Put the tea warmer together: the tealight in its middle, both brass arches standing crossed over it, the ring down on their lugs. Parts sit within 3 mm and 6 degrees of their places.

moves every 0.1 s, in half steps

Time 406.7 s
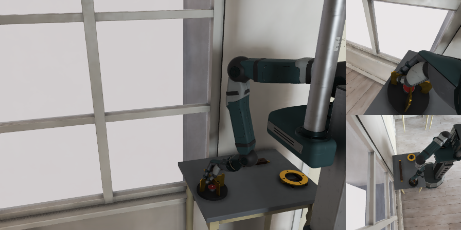C522 R537699544446583489472495596002t515537624i522552626m505554625e563572533

R492458497t501491500i500514500m500511500
R506446504500502498500t501478500i500525499m500519500
R534450525500506494500t500483500i499520499m499517500
R561462543499512488500i499511499m499511500
R576476552499516486500t500498500
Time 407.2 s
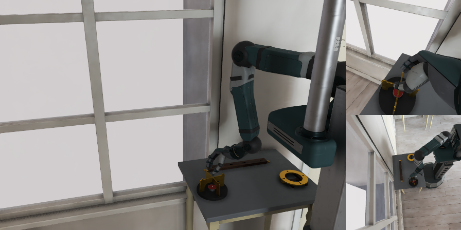C522 R545687550450586491477497597042t515518624i521576625m505575625e567559537

R582486552497516484500
R587492549497516484500
R591496545497516484500
R595500541495516484500
R595502537493516483500
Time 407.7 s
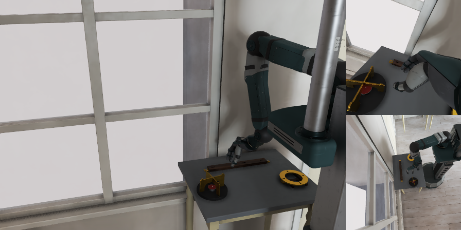C522 R569686562462592495492503600043t515518624i521576625m505575625e583552549

R598504532493516485500
R598504526491516485500
R601506520491516485500
R603508516491516485500
R604510510489516487500
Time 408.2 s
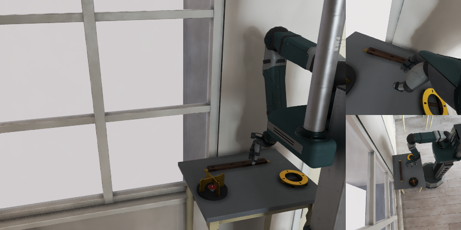C522 R595688567473596492508511599043t515518624i521576625m505575625e603549558

R604512504487516487500
R603514496487516489500
R601516492487516489500
R601518486485516491500
R600520480485516491500
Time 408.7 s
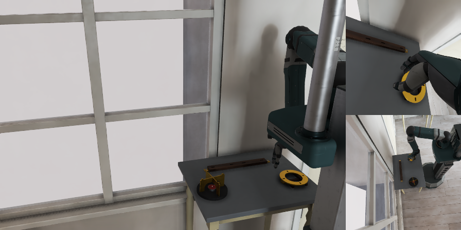C522 R621692564480596482524522594043t515518624i521576625m505575625e625549563

R598524471485516493500
R593530469484516495500
R581534470486514497500
R562536473490510497500
R539532483494506498500
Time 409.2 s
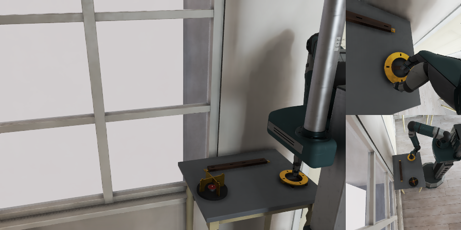C522 R641701557481594473537532587043t515518624i521576625m505575625e647555562

R519524491
R506514496
hold
hold
hold
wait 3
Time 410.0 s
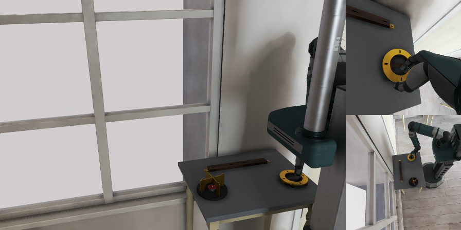C522 R642703556481594473537532587043t515518624i521576625m505575625e649558562

R502510502
R504520502
R510520497498500500500
R521514492498500498500
R529508492498500498500
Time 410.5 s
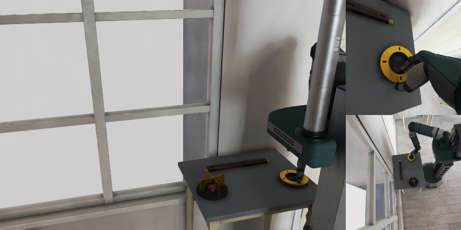C522 R645707555482594472537533587043t515518624i521576625m505575625e652562562

R532502496496500498500
R528500498
R520500500
Rm499502501
R500500500500500500500
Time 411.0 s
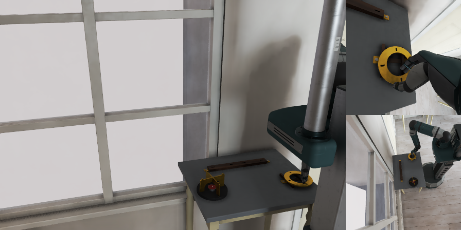C522 R650707555483594471538534586043t515518624i521576625m504575625e657562560

R484500505502500502500m499502501
R467502508
R460508503504500504500m500500499
R458514497
R466516493504500502500
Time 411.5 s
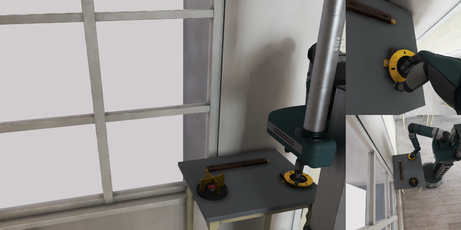C522 R641709555481594473537533587043t515518624i521576625m504576625e650564563

R476514494502500502500
R486508495
hold
hold
hold
Rt500515500i500496500
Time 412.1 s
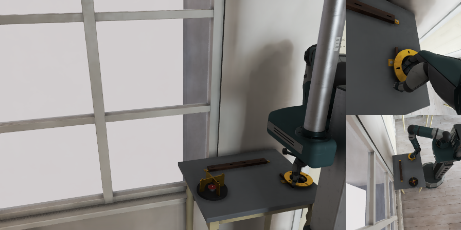C522 R639711555480594473537533587043t515518624i521576625m504576625e647566563

Rt500520499
Rt501524496
Rt503525493i501498501
Rt503527490i501496501
Rt502527489i501493500
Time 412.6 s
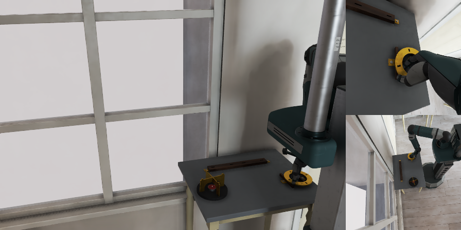C522 R639710554480594473537533587020t517543622i521579627m504576625e647566563

Rt501526487i501486498
Rt500526486i500484497
Rt501526485m500498500
Rm500497500
hold
